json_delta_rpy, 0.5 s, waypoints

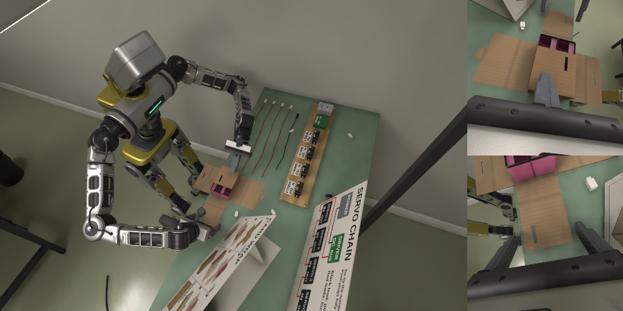R 449 -234 16, -5 61 -79, 100 9 0, 100. L 445 0 57, 8 -74 -67, -99 -10 0, 0. Base. Camera 788 -470 1015, -33 46 -83, 87 49 -7

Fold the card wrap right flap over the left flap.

{"right": {"position": {"x": 1.1, "y": -0.2, "z": -3.5}, "rotation": {"roll": 0.3, "pitch": 0.1, "yaw": 0.0}, "grip": 0.74}, "left": {"position": {"x": -0.5, "y": 1.6, "z": -7.6}, "rotation": {"roll": 0.9, "pitch": 0.5, "yaw": 0.0}}, "base": {"forward": 0.1, "left": 0.0, "turn_left": 0.0}}
